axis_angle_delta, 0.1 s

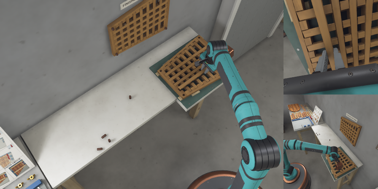R 642 -410 56, 12 -1 -99, 98 -12 12, 17. Camera 268 433 1419, 33 -32 -89, -70 -71 -1

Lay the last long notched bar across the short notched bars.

position: 0.0 0.1 -0.2; rotation: -0.09 -1.00 0.01 0.5; gripper: 0.0
